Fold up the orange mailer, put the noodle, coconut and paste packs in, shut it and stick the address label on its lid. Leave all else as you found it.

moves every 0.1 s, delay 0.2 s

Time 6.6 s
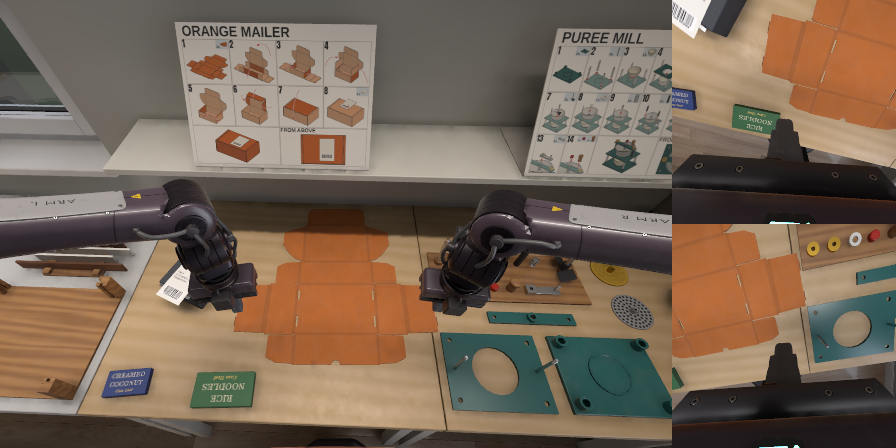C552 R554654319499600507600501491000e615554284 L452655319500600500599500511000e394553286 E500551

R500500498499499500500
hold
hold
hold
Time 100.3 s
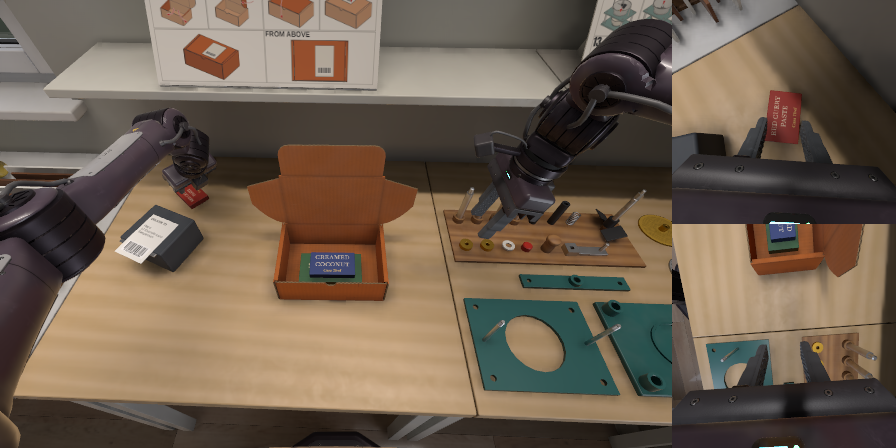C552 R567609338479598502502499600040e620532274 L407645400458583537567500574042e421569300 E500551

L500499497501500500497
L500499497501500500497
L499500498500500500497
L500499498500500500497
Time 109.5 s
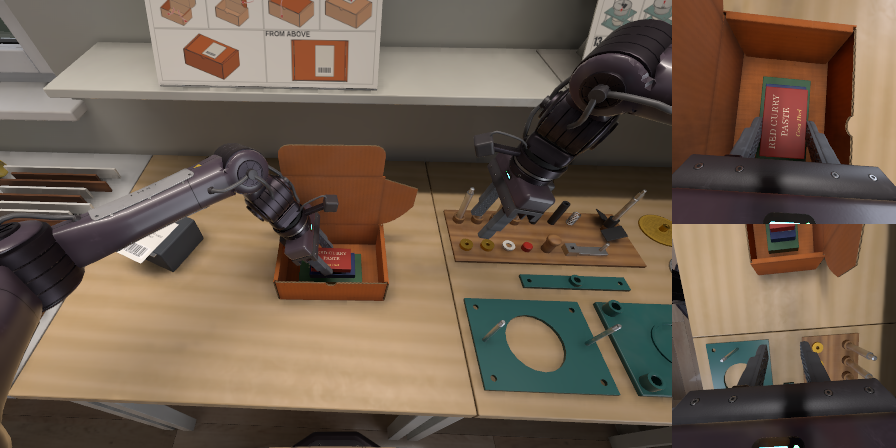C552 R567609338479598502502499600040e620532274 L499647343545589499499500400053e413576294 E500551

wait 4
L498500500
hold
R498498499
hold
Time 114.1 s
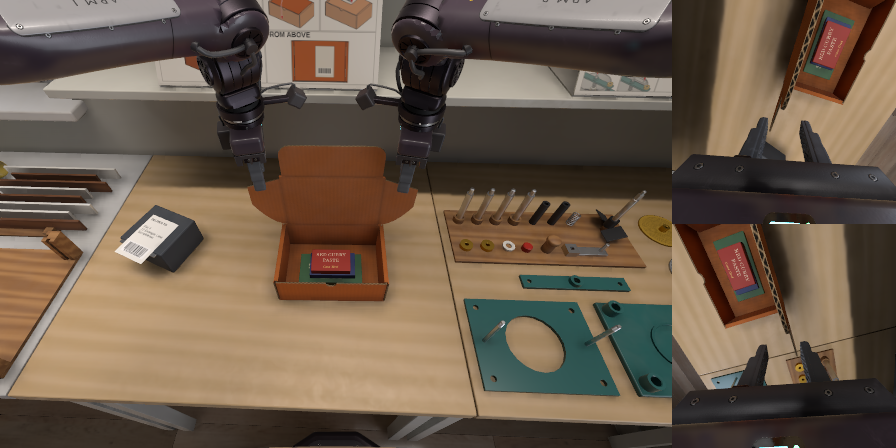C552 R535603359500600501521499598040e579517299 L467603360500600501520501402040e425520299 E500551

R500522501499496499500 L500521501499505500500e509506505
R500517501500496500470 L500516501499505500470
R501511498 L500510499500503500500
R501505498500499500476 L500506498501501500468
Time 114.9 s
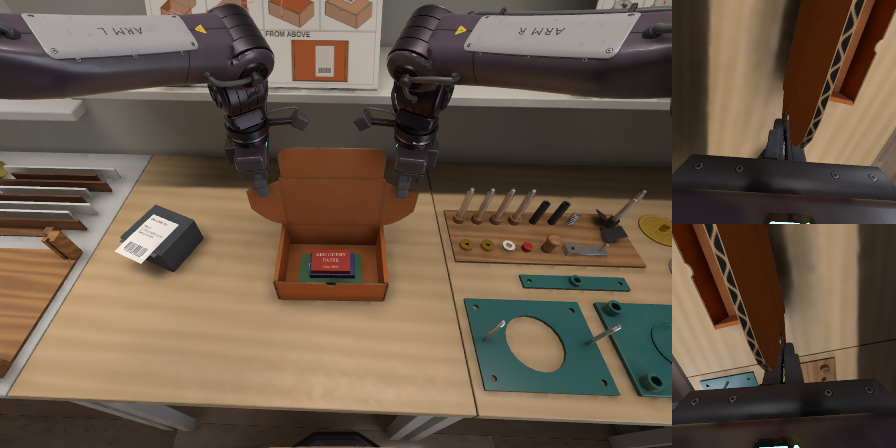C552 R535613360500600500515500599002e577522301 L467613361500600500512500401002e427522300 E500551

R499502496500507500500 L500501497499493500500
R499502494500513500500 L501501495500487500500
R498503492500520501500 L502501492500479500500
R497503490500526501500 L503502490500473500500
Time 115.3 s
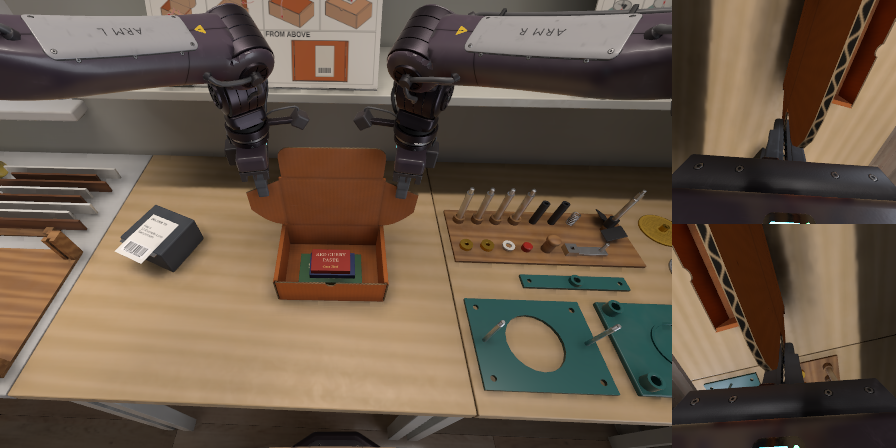C552 R535613360501600501522499597002e578522301 L467613361500600500518500402002e427522300 E500551

R495503490500529501500 L504502490500471499500
R494503491500529501500e500501500 L504502491500471499500e499501500
R494503491500529501500e499499500 L505502491500471499500e501499500
R493503491501529501500e501504501 L506502491500471499500e499503501
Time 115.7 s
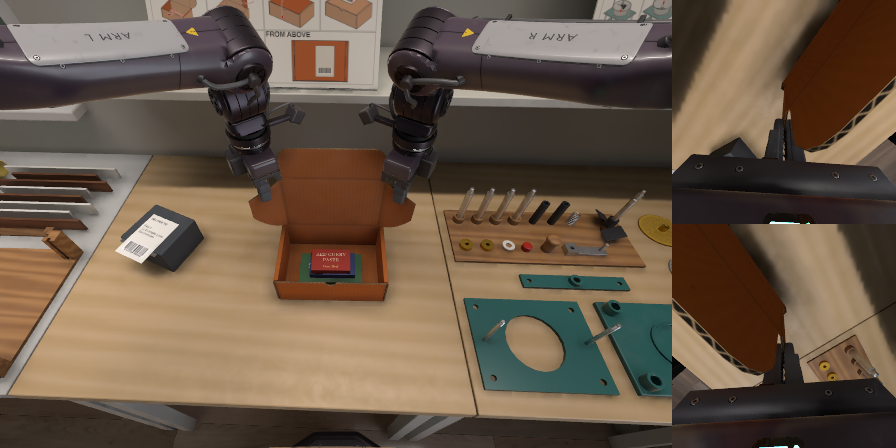C552 R534613357500600502557499582002e581524302 L468613358500600502554501416002e423524300 E500551

R493504492501529501500e500502501 L507502492501471499500e498506502
R492504492502530501500e498499500 L507502492501470499500e501501501
R492504492502530501500 L508503492501470498500e501500500
R492504492503529502500 L508503492502471498500
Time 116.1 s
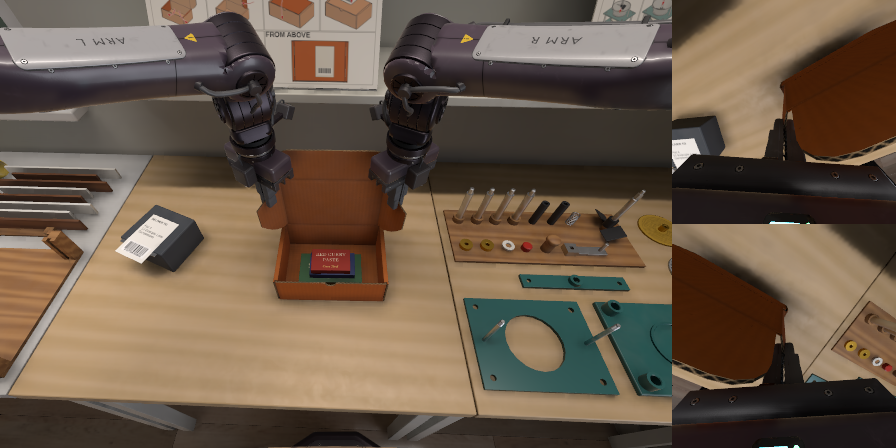C552 R531613354500600504586498550002e582523301 L471613355500600504585502447002e421524300 E500551

R491505492504528503500 L508503492503472498500
R492506491506527503500 L507505491506473497500
R494509487513521503500 L505508487512479497500
R496513483518513502500 L503512483517486497500
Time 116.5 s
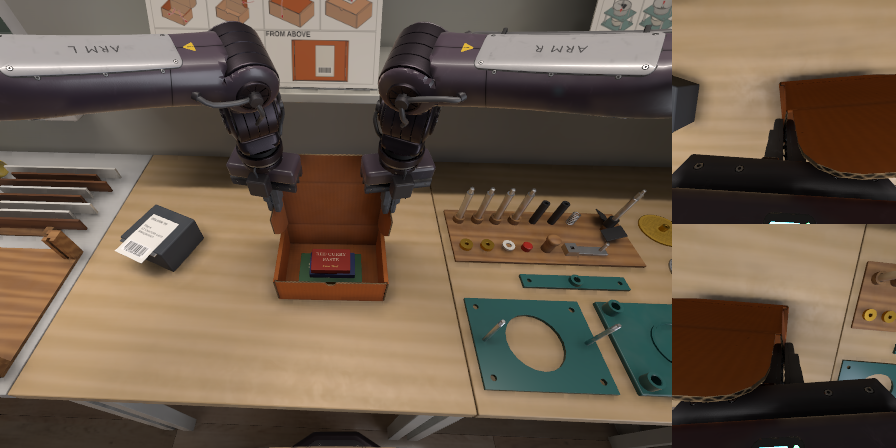C552 R527614351500599510600499510002e584524301 L474614352500599511599501487002e419525299 E500551

R498516481521507501500 L501514480520493498500
R500517482522502500500e506505499 L500516481522498499500
R501518483522500499500 L499517483522500499500
R501519484522500499500 L499518484521501500500
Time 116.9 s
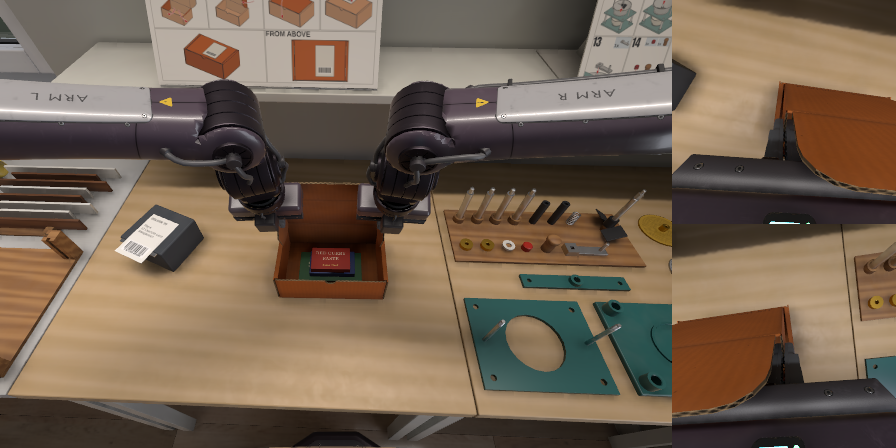C552 R526618344501592539600502493002e591527299 L476619345500592540600498503002e411528296 E500551

R501520486522499499500 L499519486522501500500
R501520487522499498500 L500519487522501500500
R502519489521500498500 L499518489520501500500
R501519491519500499500e447530518 L499517492519500500500
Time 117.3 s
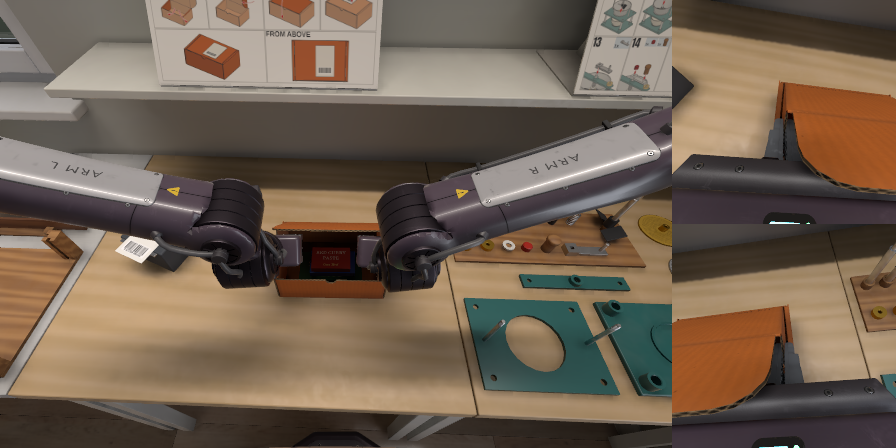C552 R526627338501573569600502496002e587531302 L475627339501572569600497501002e410534297 E500551

R496518490514499499500e423511512 L499513493515500500500
R497512492509499500500e408486500 L499508495510500500500e513509507
R500504497505500499500e428477491 L500503497505500500500
Re467485492
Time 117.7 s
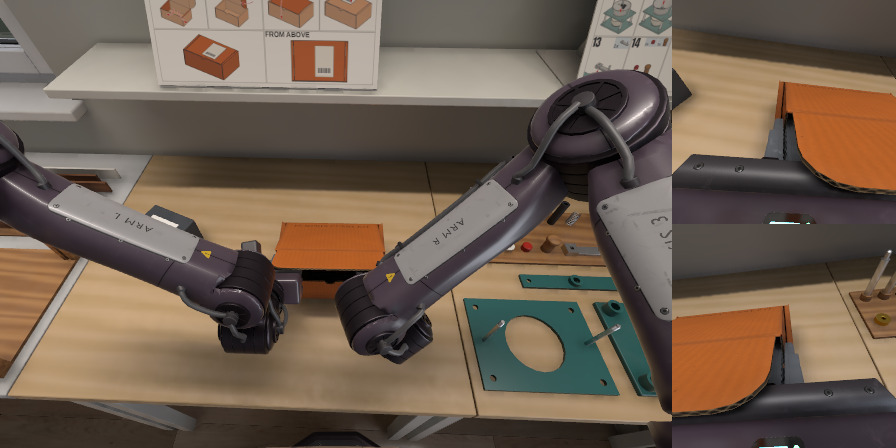C552 R525634335501552585600504497002e562542308 L474634336501552586600498500002e416545301 E500551

hold
hold
L503499499
R501499499
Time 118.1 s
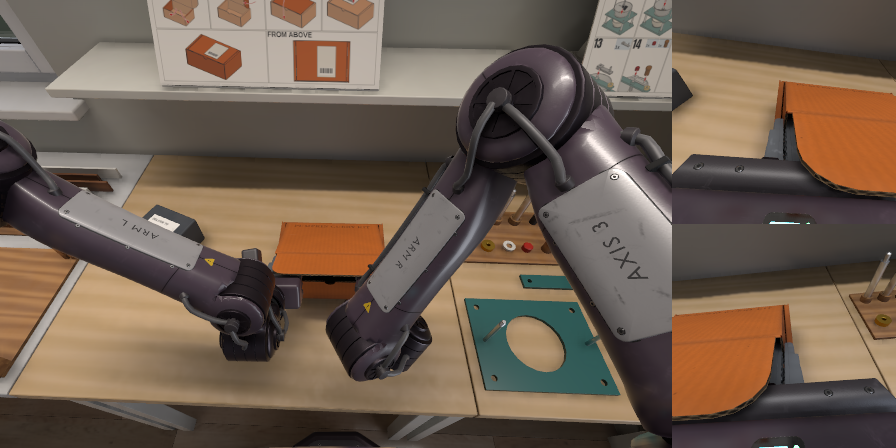C552 R526635335502551586600501498002e544535306 L475634336502550587600498499002e418546302 E500551

R500499499501500501514 L501499498500500500514
hold
R501499499
L501498499
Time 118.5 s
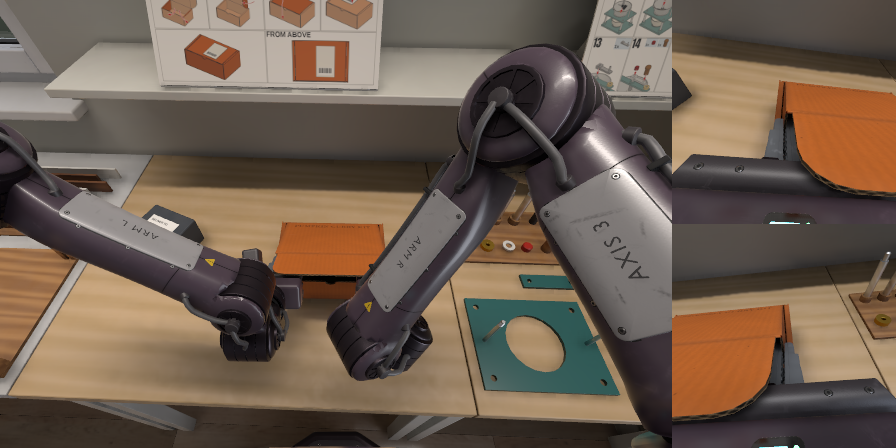C552 R526635335501551586600501498002e544535306 L475635335501550587600498499002e418547302 E500551

hold
R500499499501500500500
R501498496499500500500 L501498495498500500500
R501496491495500500500 L501496491494500500500
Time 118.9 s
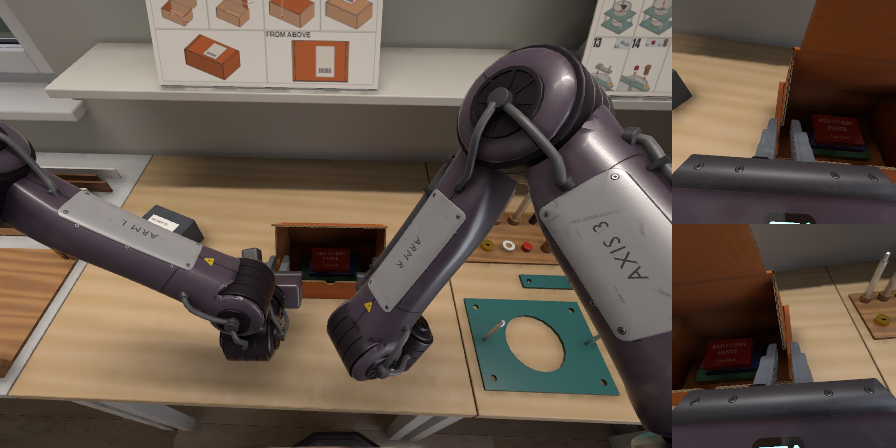C552 R526634335501550586600502498016e544535306 L475634336501550587600498499016e418546302 E500551

R501492485490501500500 L502493485489500500500
R500489480485501500500 L502489480485501500500
R508488484483500502506 L494488482484499498497e467520478
R522490494482498505500 L488489490485498494500e461497470
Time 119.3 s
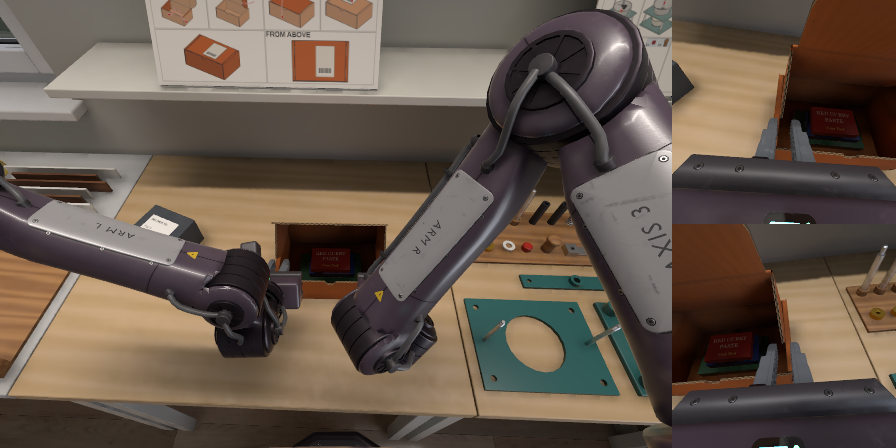C552 R527632331502559580600501496016e548530305 L475632331502560580600498499016e410551298 E500551

R530491502483498507511 L487491496485498490500
R528491507485498508500e586481463 L490491498487499488500
R524494510488497507500e580504464 L491492500489498488500
R522497513490498506500e568519468 L490494502491498488500
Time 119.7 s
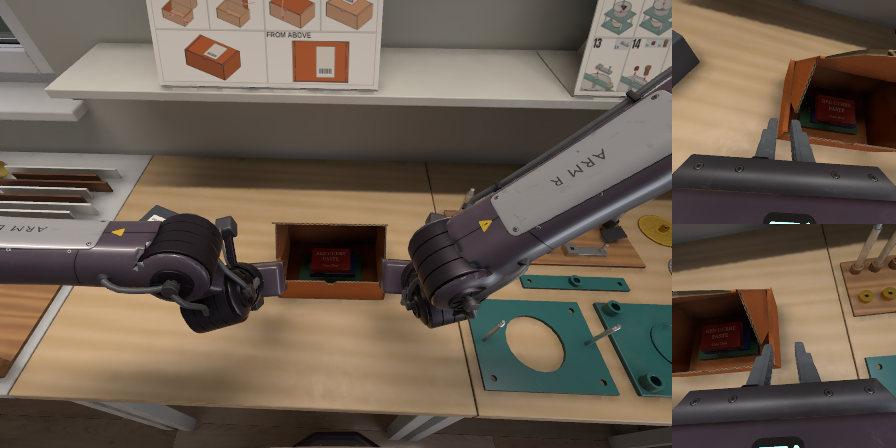C552 R536628329496578563600507497027e577512297 L470628328508577564599487503015e394552286 E500551

R523499515490498506500e552521471 L490495502491498488500
R523500524489498506508e540524477 L489493503488497485500
R524503537488497506500e527531489 L488489506485496480500
R522507547486497505509e512535505 L487485508483495477506
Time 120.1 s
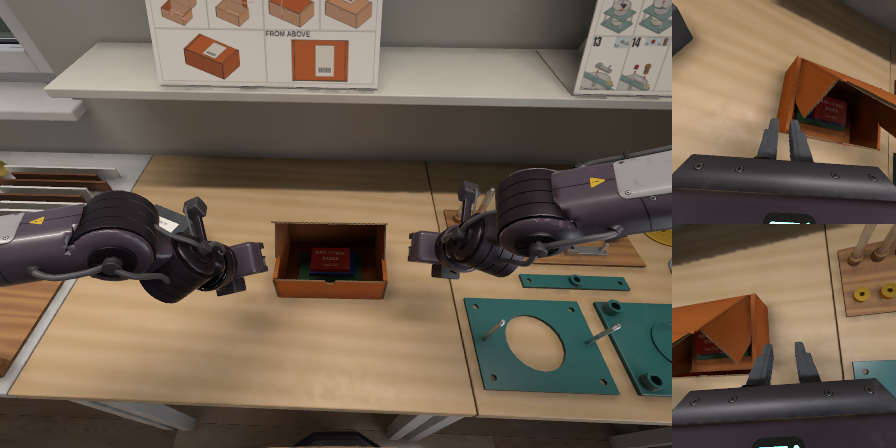C552 R545627336486586549599517499033e607517283 L466625328521583552595470510013e382549271 E500551

R516510552485497504500e494535522 L488483508481495476500
R505512551485497502511e474527536 L491483508481496476511
R494512546486497501500e456516543 L496484506483496478500
R485511542487497500511 L499485504484496479507
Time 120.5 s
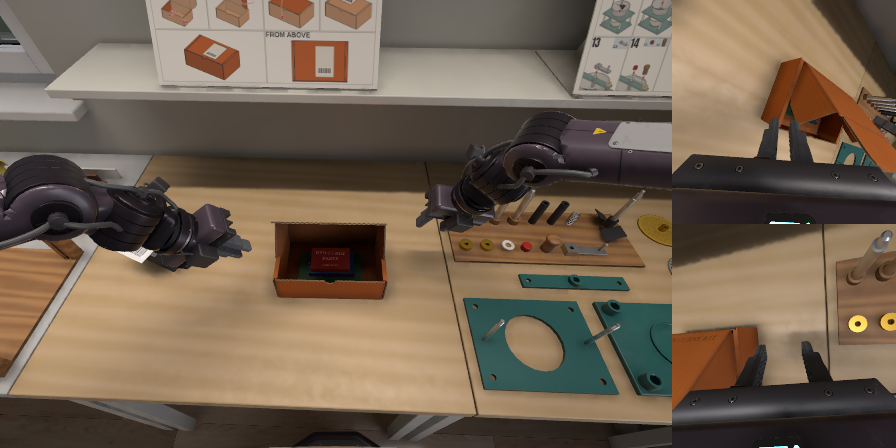C552 R553631357478593529597523499051e613531284 L460619333547582533578444528015e376548258 E500551

R474512535488497500500 L504484502484496479500
R463513527490498499507 L509483502483495478505
R454513518493499498500 L513482502483495477500
R447513509495499498504 L514482502482495477505
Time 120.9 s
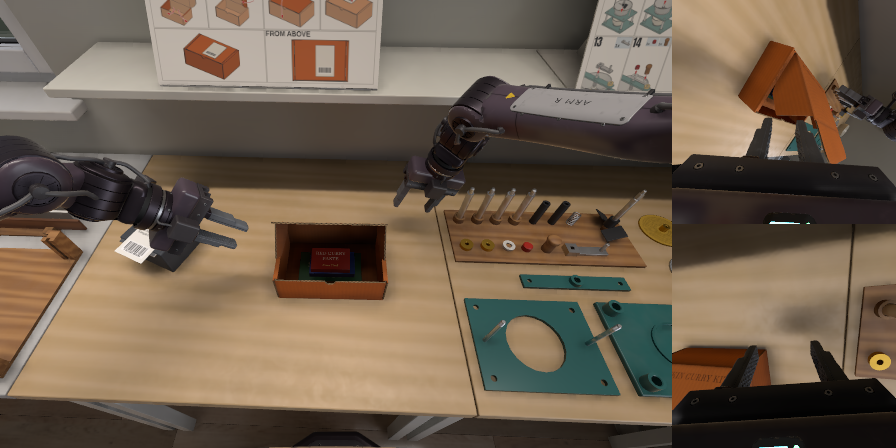C552 R544636374476597508597524499072e591537301 L461612335570569518555432548034e376549255 E500551

R443512501497499498500 L515481502482495476500
R442509495498500499500 L515481503482495476505
R445507491498500500500 L514482503482496477500
R448507490499500500503 L514483503483496478500
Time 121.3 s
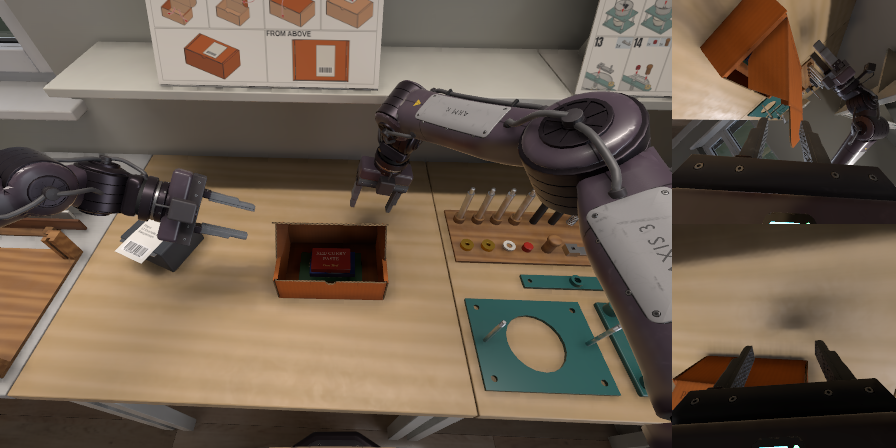C552 R520642378479598500598521499077e563546308 L467604336590543508525434570044e377552257 E500551

R461505491499500500500 L510487502488496483500
R476502493 L507491500492497489500
R490500496
R499500496 L503498499
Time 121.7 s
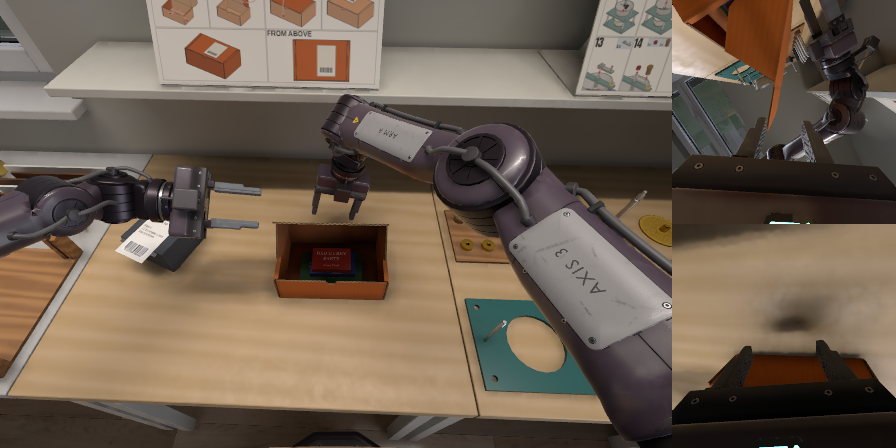C552 R500645375480598497598520498080e543553306 L472598338598517507503447584044e378557258 E500551

R502499497 L502499499500500500500
hold
L501500498501500500500
R502500495 L502507489507500500500
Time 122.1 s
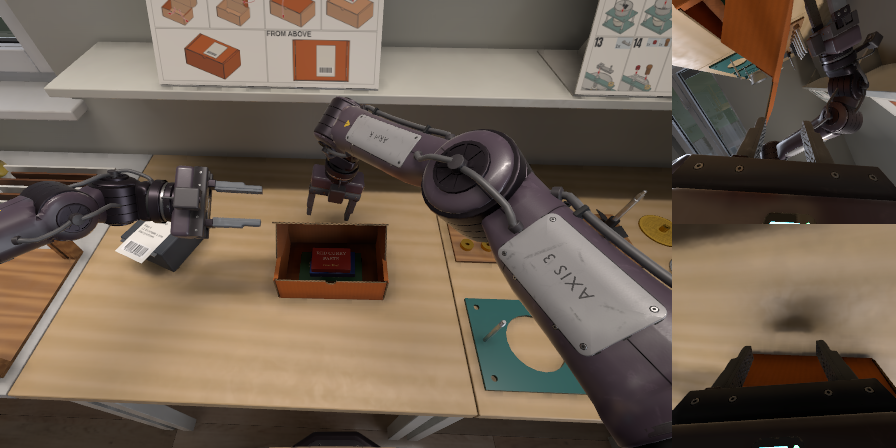C552 R498645375479598497598521498080e540554305 L472597338599515507502449586044e378558258 E500551

R503500493 L505514480513500500492
R504500492 L514512484511500499500
R503500492 L523506494504500500480e504503510
R503500493 L525503500
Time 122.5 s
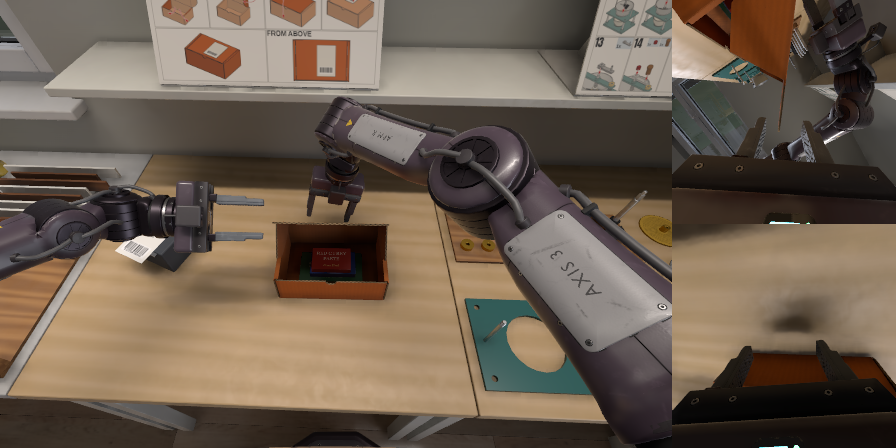C552 R498646373479598497598521498080e542554306 L474601333599514509501439579044e377558256 E500551

R503500493 L522501502500500500474
R502500492 L516501501
R502500492 L510500499
R502499492
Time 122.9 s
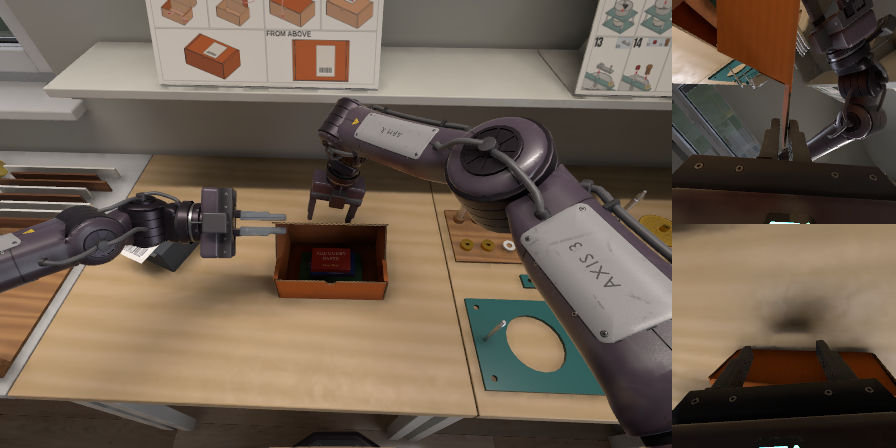C552 R499646371479598497598521498080e545552307 L483603333599513509501437578004e379560260 E500551

R502500493
R502500494
R501499493 L501500499501500500500
R502499493 L501501499507500500500
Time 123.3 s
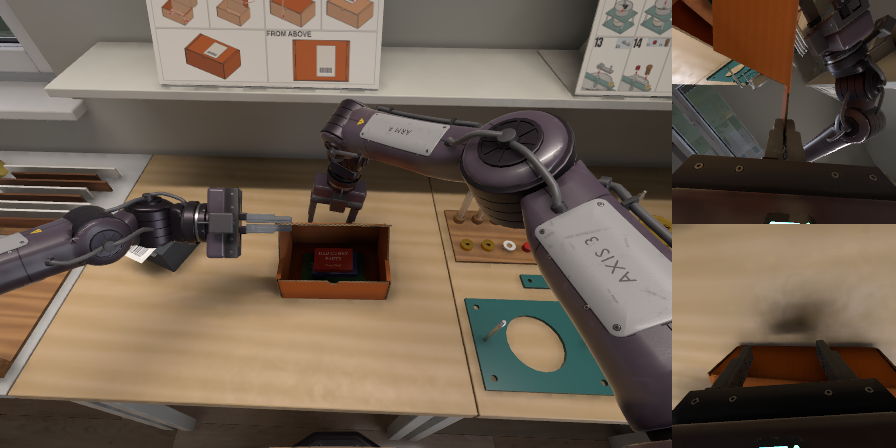C552 R499647369479598497598521498080e549551308 L485603333599513509501437578002e379561262 E500551

R502499494 L501501498514500500500
R501499494 L501503498523500500500
R501499494 L502504498531499499500
L501506498535499499500
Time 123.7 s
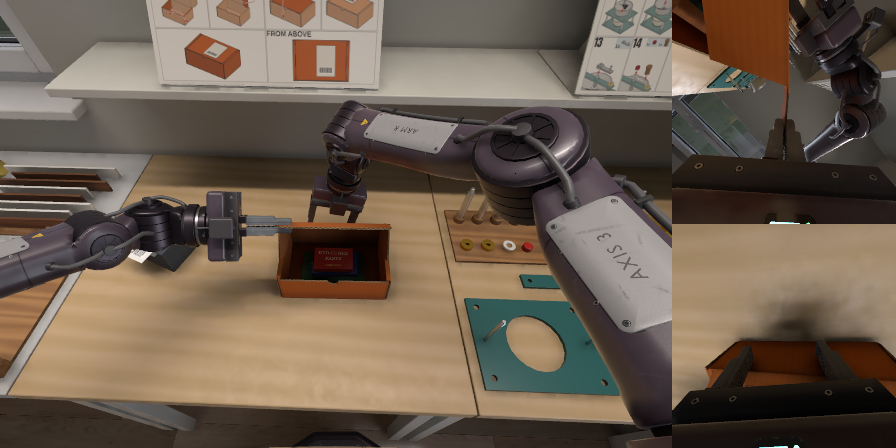C552 R499647367479598497598521498080e552550308 L485604333599511511501427568002e379561261 E500551

L501508498536499499500
R501500496 L501510498536499499500e505507507
L501512498535499499500
L501512500535499499500
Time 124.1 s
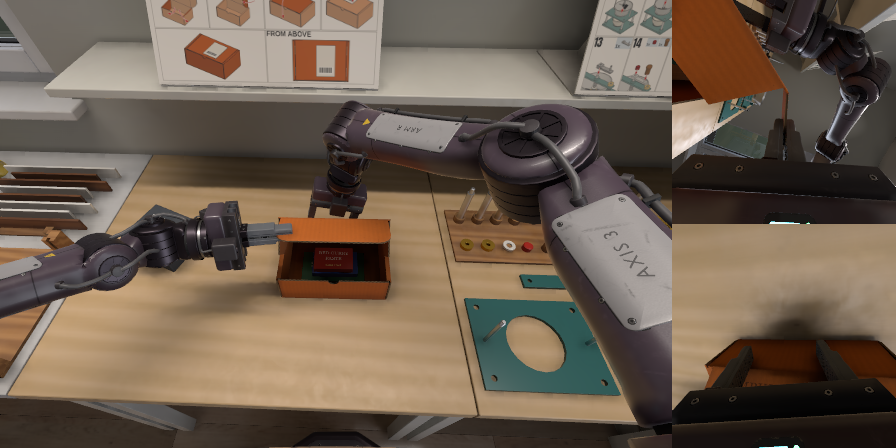C552 R499646366479598498598521498080e553549308 L485607332599504515500403523002e379563261 E500551

L502512502535499499500
L502512504535499499500
L502511505533499499500
L502508504526499500500
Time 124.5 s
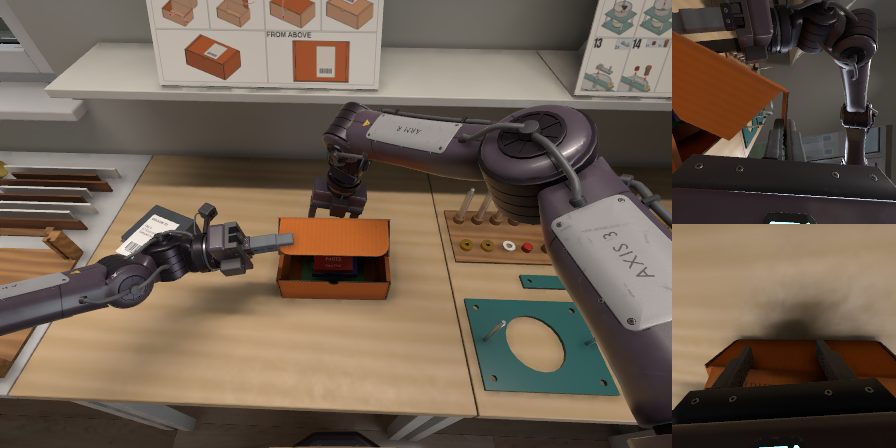C552 R499647366479598498598521498080e553550308 L485613332599495514499404471002e382568264 E500551

L502505503517499500518
L501500500508499500500
R501499497 L501497497501499500540
L501493494498500500540
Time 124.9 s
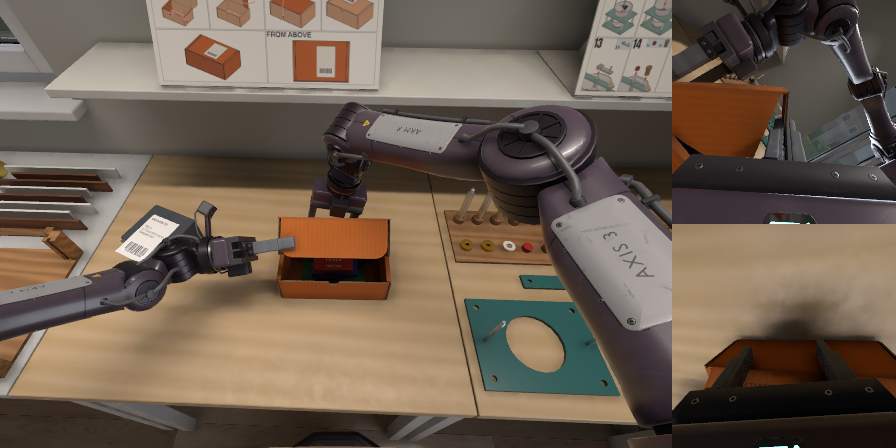C552 R499647366479598498598521498080e553550308 L485616334599490512499419441002e385572268 E500551

L501492492496500500528
L501492493494499500500
L500492495492500500500
L491493496490501500500
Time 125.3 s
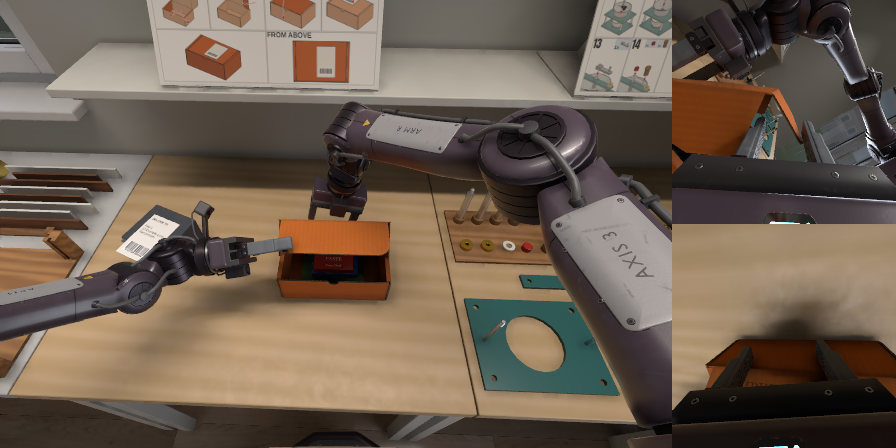C552 R499647366479598498598521498080e553550308 L485613331599490513499417444046e384570266 E500551

R501498498500499500500 L481495496486500500500
R501498498 L475497495483500501500
L474497495483500501500
L483497497489500500500
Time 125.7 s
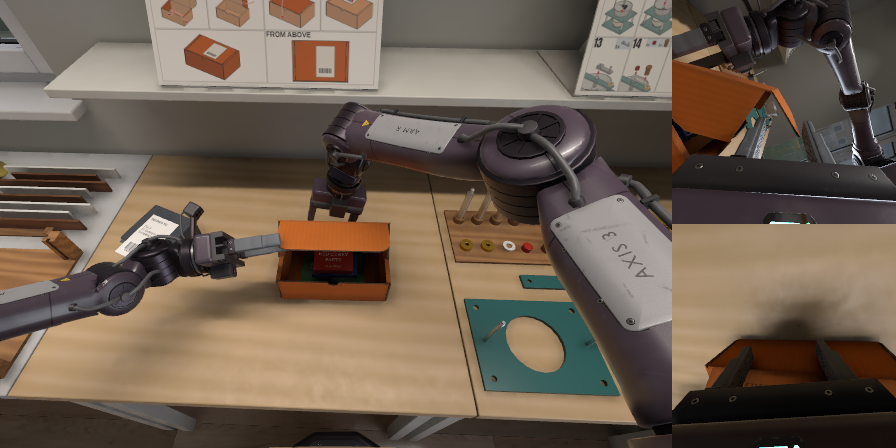C552 R499647366479598497598521499080e553550308 L479611330599493515499408460046e381567261 E500551

hold
R502500498
hold
hold
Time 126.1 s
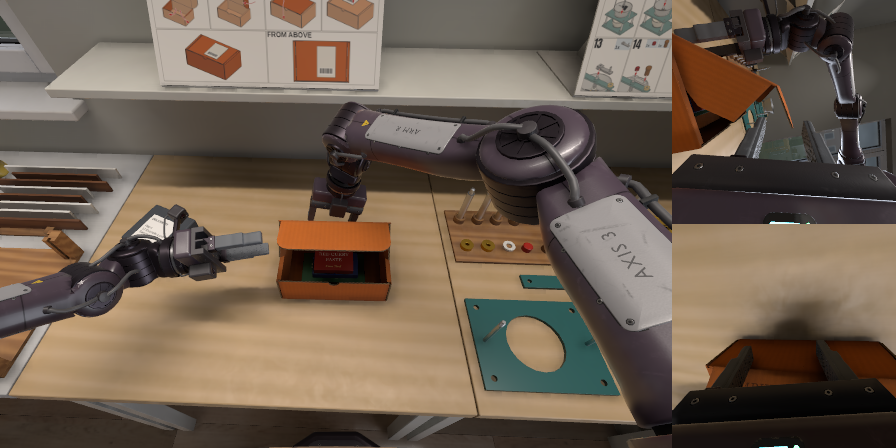C552 R499647366479598497598521499080e553550308 L473611329599495515499404473046e378564257 E500551

hold
L501499499
hold
L502499500
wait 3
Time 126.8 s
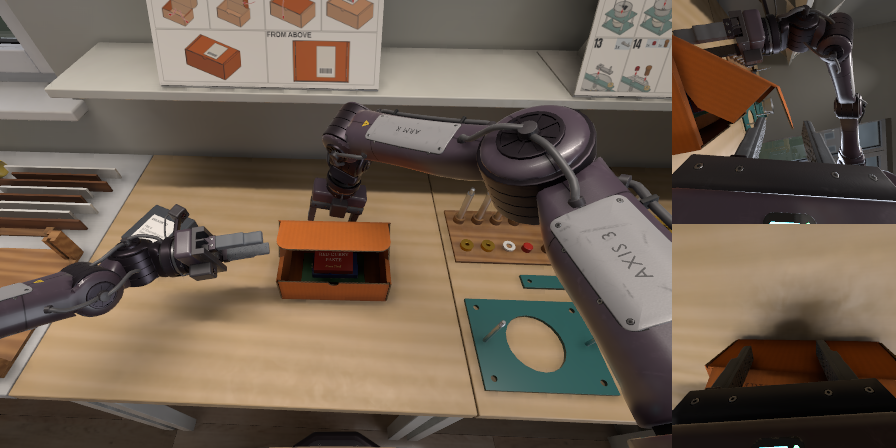C552 R499647366479598497598521499080e553550308 L473611329599495515499404472046e378564257 E500551

L500493499495497501500
L500485500489493502500
L502475502480487503500
L505471504471481505500
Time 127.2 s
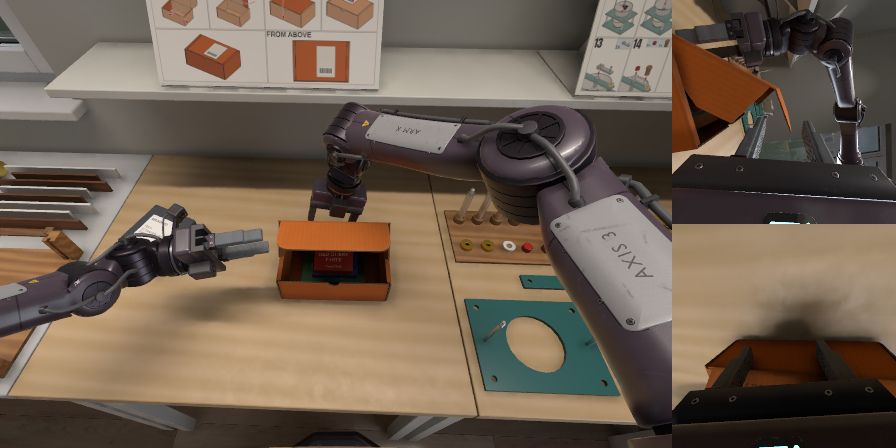C552 R499647366479598497598521499080e553550308 L473609329598497519501402478046e378563255 E500551

L515475507467478506500
L526484509466477506500
L534492512466478505500
L536497513468479505500e509500539
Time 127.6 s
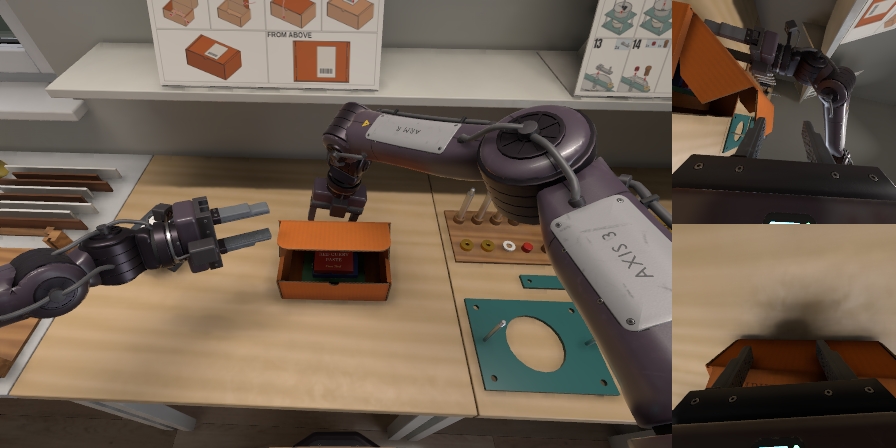C552 R499647366479598497598521499080e553550309 L477598333589517543508403523046e374555245 E500551

L527499511477484504500e511499539
L517498506486489503500
L508499501493495501500
hold
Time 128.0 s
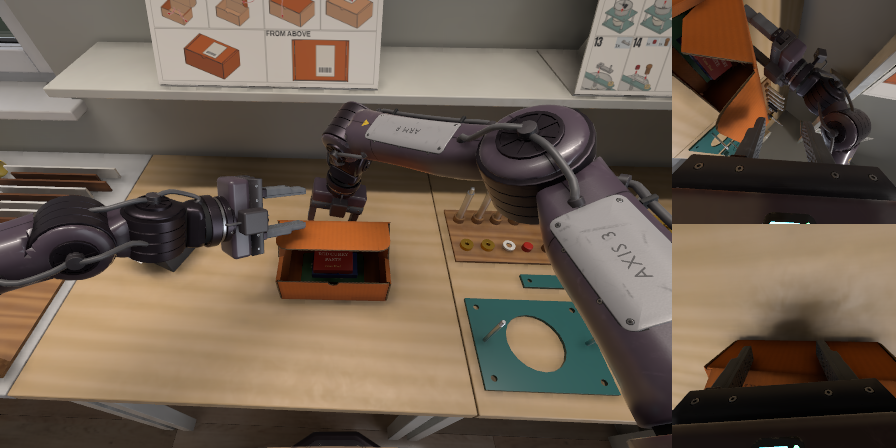C552 R499647366479598497598521499080e552550308 L490597337573542553502421561046e376554257 E500551

L500499499
L501499499500500501500
hold
L501499499500500500500
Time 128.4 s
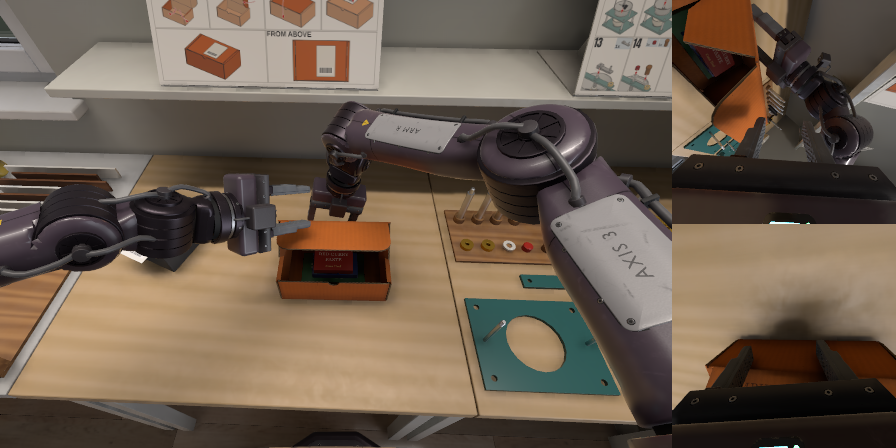C552 R499647366479598497598520499080e553549308 L491597338572545553501423564046e378554260 E500551

hold
L501500499
hold
R502499499
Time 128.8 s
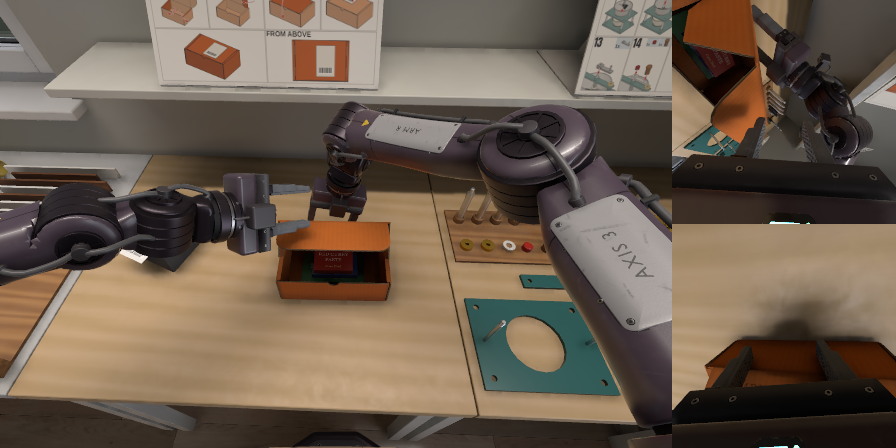C552 R499647366479598497598521499080e553549308 L491596338572545553501423564046e378554260 E500551

L501499499
R502499498
hold
hold
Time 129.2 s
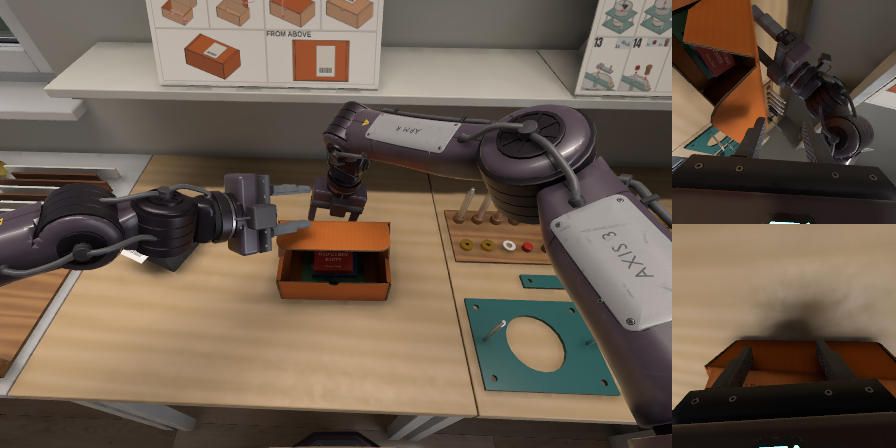C552 R499647366479598497598521499080e553549308 L491597338572545553501423564046e378554260 E500551

L501505490
L502512482
L502518482
L501520487
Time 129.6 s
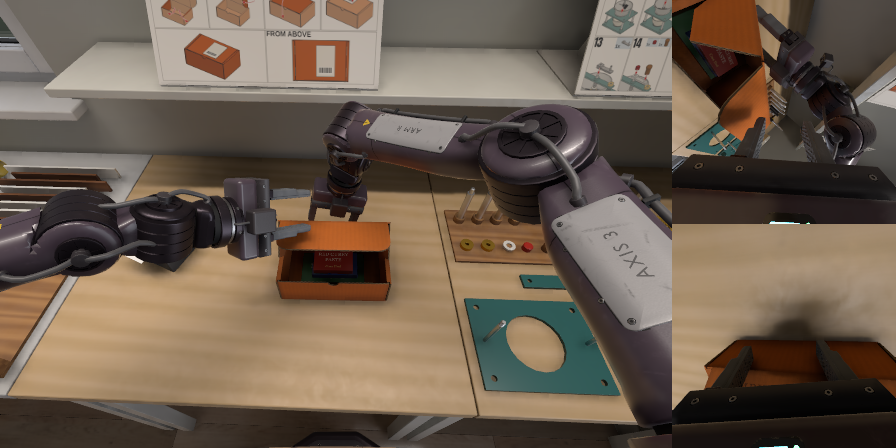C552 R499647366479598497598521499080e553549308 L491598335572545553501423564046e378554259 E500551

L501522490
L501522492
L501521496
L501520501
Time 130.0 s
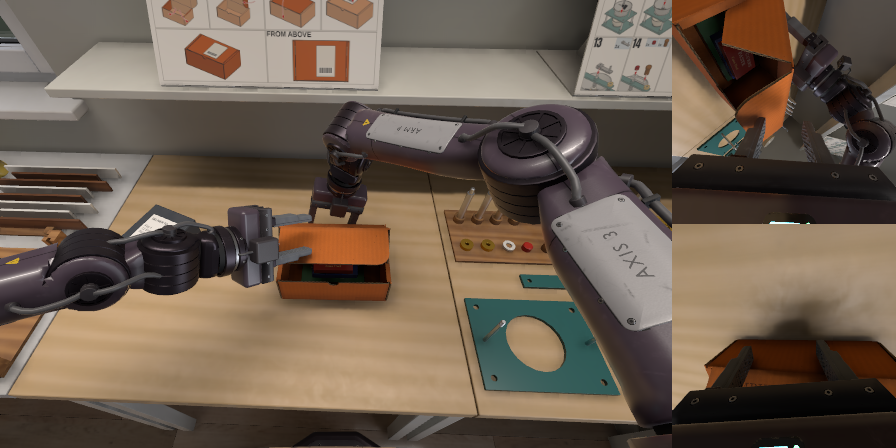C552 R499647366479598497598521499080e553549308 L491607330572545553501423564046e377557257 E500551

L501519503
L501518505
L501518506
L501517508
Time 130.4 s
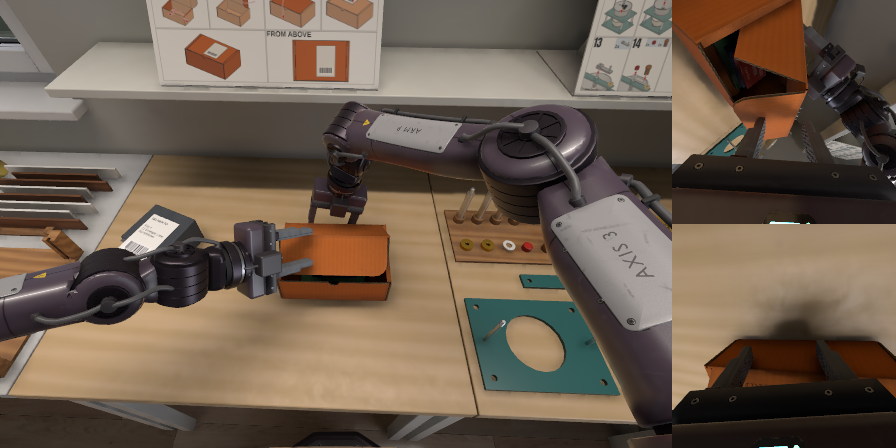C552 R499647366479598497598521499080e553549308 L492616331572545553501423564046e378560259 E500551

L501517508
L500516506
L500515503e504503508
L500514500e504503507
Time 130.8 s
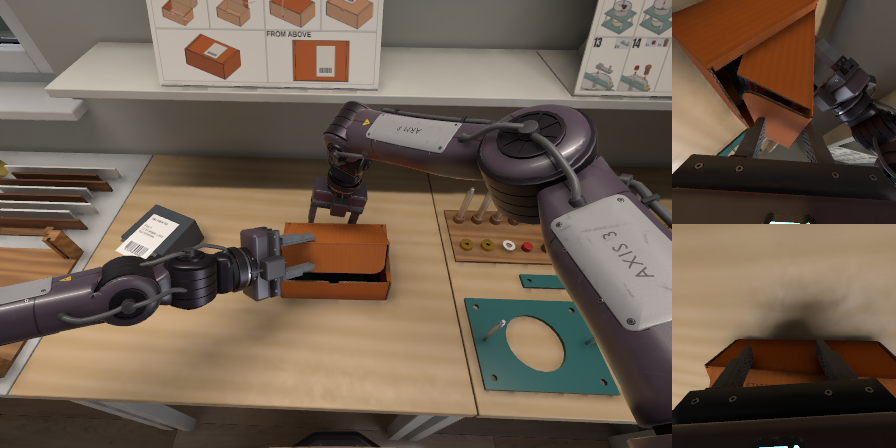C552 R499647366479598497598521498080e553549308 L492624333572545553501424564047e380564262 E500551

L500513499
L500512496
L500508491
L500507487
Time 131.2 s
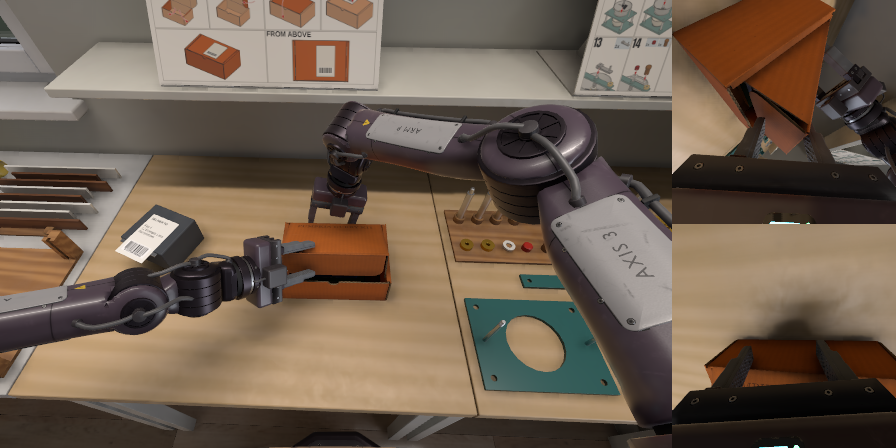C552 R499647366479598497598521498080e553549308 L492629333572545553501423564047e381565263 E500551

L501511486
L501517488
L501524491
L501531495
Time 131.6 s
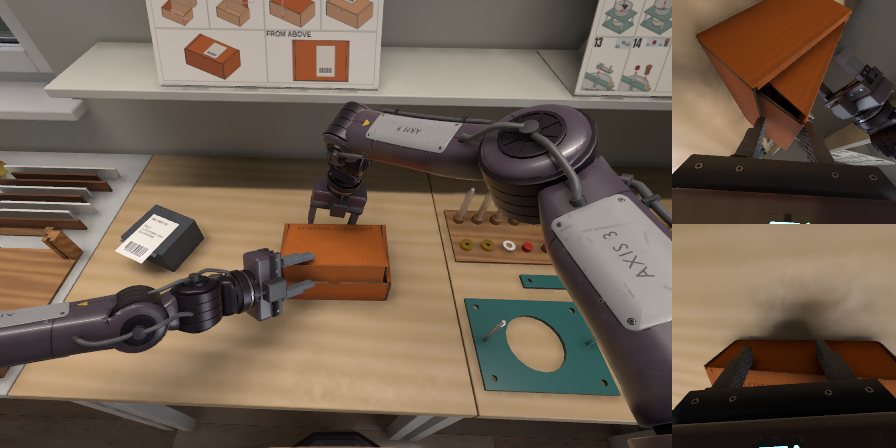C552 R499647366479598497598521499080e553549308 L492633329572544554500423563046e381567262 E500551

L501519500
L501509499
R501499498 L500495497
L500484495
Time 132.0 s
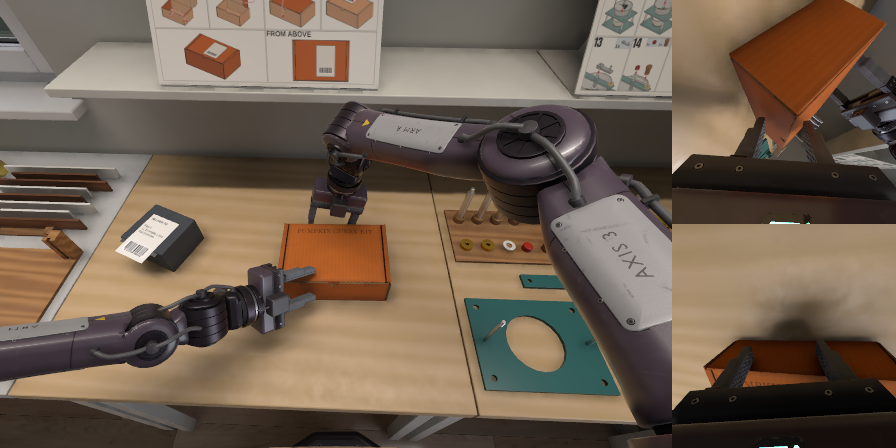C552 R499647366479598497598521499080e553549308 L492643327572545553501423564046e383572263 E500551

L501478494
L502480494
L501488496
L501495498
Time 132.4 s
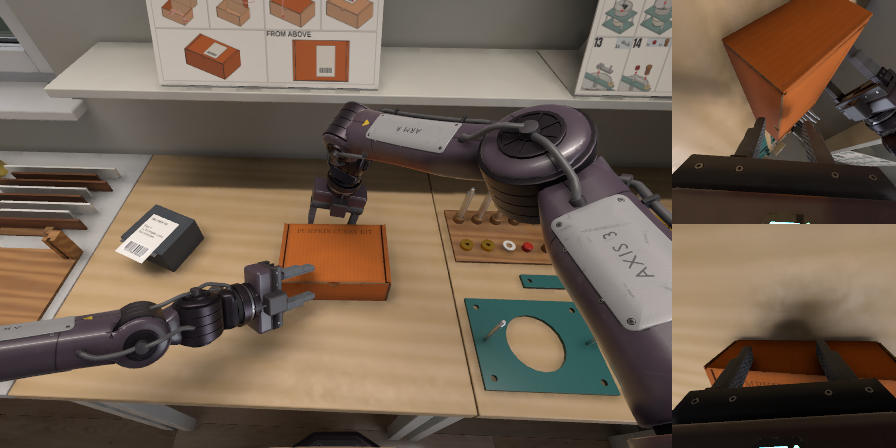C552 R499647366479598497598521499080e553549308 L491636325572545553501423564046e381569261 E500551

hold
hold
R503495502499503501497 L495495495501500501500
R505490506498506501489 L486490491502499501497
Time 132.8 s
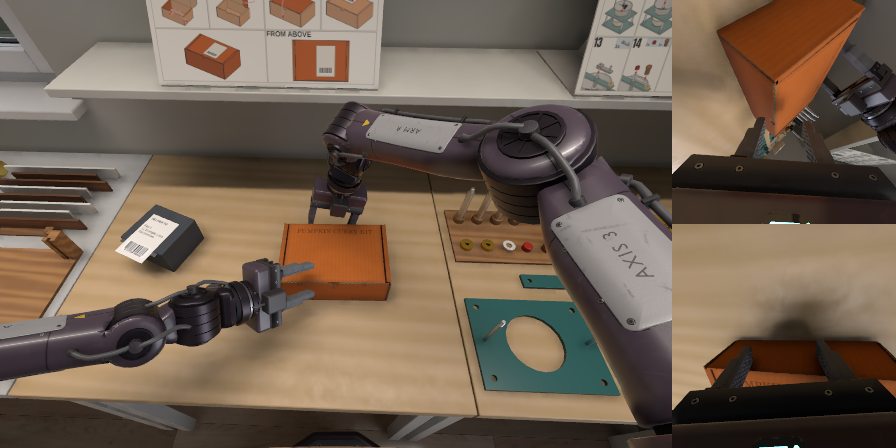C552 R499647366479598497598521499080e553549308 L491634325572545553501423564046e380568260 E500551

R509482509497512501500 L473484488505498502500
R512476509496518501480 L460481486507497503500
R515474506495521501500 L450485490507497503500
R516475500494523501477 L446490496507497503494
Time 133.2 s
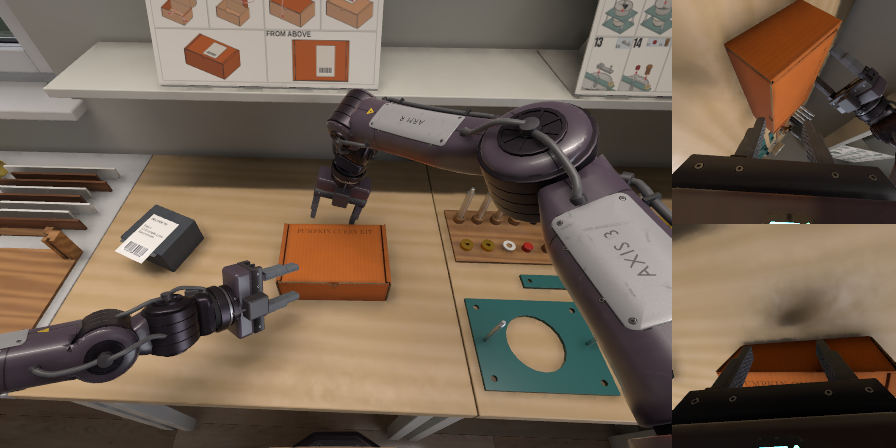C552 R502641369478597496596521484080e552549308 L482629321569544557501420560043e377563252 E500551

R518478497493524501500 L444494501508497503500
R520482495493523502490 L444496503508497503500
R521486492494523502500 L444497504507496503500
R523489489494523501491 L443498504507496503495e502489479
